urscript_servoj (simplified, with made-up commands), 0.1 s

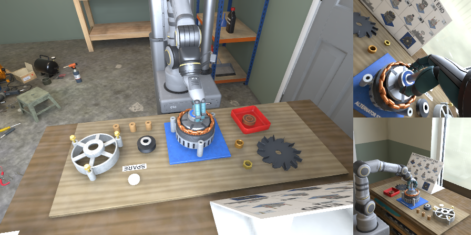R joints -16 -10 -18 119 -3 33 -1, 459 -6 125, -1 0 -100, 100 0 -1, 42, tips 13 11 105, 21 64 105, 6 65 105. Torso joints 405. Base. Camera 913 -127 527, -74 10 -67, 14 99 -1
servoj([-0.2729, -0.1670, -0.3065, 2.0849, -0.0477, 0.5820, -0.0152])
rq_move(123)
set_thumb([0.013, 0.011, 0.105])
set_index([0.021, 0.064, 0.105])
set_middle([0.006, 0.065, 0.105])
set_torso([0.405])
set_base([0.000, 0.000, 0.0000])

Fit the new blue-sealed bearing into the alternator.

servoj([-0.2730, -0.1663, -0.3070, 2.0849, -0.0471, 0.5823, -0.0161])
rq_move(112)
set_thumb([0.013, 0.009, 0.105])
set_index([0.021, 0.067, 0.105])
set_middle([0.006, 0.068, 0.105])
set_base([0.000, 0.000, -0.0005])
